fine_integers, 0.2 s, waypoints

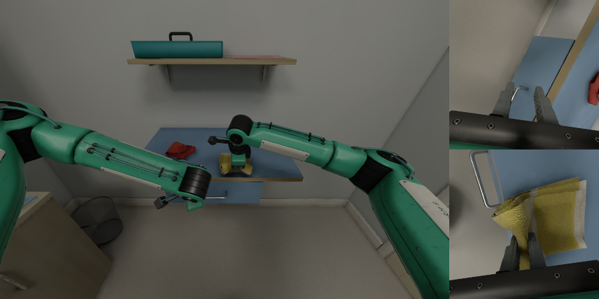R 642 -48 872, 31 0 -95, 95 0 31, 14. L 534 129 825, 51 26 -82, 77 28 57, 32. Base. Head 0 33. Camera 145 0 1284, 83 0 -55, 0 -100 0
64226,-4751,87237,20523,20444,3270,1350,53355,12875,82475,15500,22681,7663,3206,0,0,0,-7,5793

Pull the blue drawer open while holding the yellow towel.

64213,-4744,87254,20522,20414,3290,787,54446,8266,79439,15783,20612,9481,3566,14,-5,-1,-12,5801
